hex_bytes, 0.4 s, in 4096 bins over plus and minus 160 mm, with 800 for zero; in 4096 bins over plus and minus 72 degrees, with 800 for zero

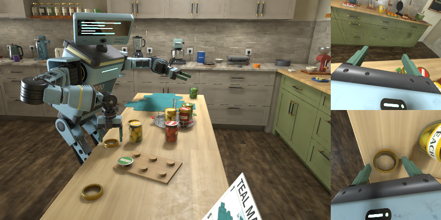R -267 523 1070, 0 100 1, 100 0 7, 87. L 153 302 1577, 90 27 -34, -35 0 -94, 94. Base. Camera 553, 0 32 95, 100 -1 0

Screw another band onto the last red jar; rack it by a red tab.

8017FC88380080080079D7FF8008008008057FF253800800800
